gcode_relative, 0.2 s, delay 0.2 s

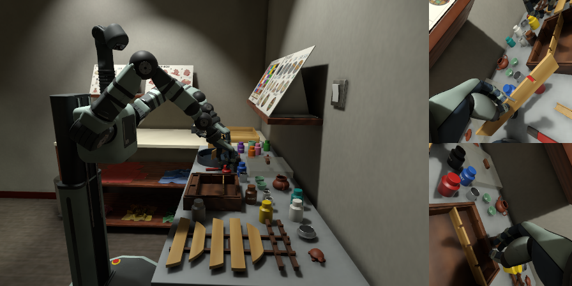R 539 -78 944, -2 -16 -99, 95 29 -6, 9, tips 13 29 104, 19 52 105, 3 49 104, -9 34 56. L 531 211 955, 0 -1 -100, -92 39 0, 1, tips 14 -37 103, 18 -49 104, 4 -50 105, -8 -34 56. Base. Camera 523 -1041 1282, -3 97 -25, 100 3 1

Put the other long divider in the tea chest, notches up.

T1 G91 G1 X5.5 Y-4.1 Z0.8 A1.6 B0.1 C7.7 S13.4
T1 M100 (index) 1.3 0.5 0.4
T1 M100 (middle) 0.6 1.3 0.7
T2 G91 G1 X-7.8 Y-43.3 Z-5.8 A-0.2 B1.3 C3.2 S0.0
